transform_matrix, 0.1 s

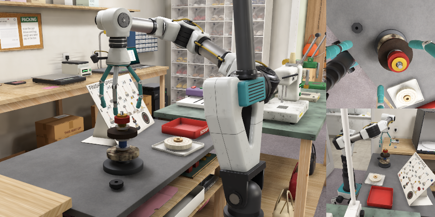R 434 94 245, 0 1 -100, 57 -82 0, 124, tips 0 -68 199, 59 34 200, -59 34 200. Base. Camera -404 931 519, 60 -77 -23, -79 -61 0
matrix: 0.822 0.569 0.005 0.434 0.569 -0.822 0.005 0.094 0.007 -0.002 -1.000 0.245; gripper: 0.124; thumb: 0.000 -0.068 0.199; index: 0.059 0.034 0.200; middle: -0.059 0.034 0.200
base: 0.000 0.000 0.000

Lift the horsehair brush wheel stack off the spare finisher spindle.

matrix: 0.822 0.569 0.006 0.461 0.569 -0.822 -0.002 0.055 0.004 0.005 -1.000 0.245
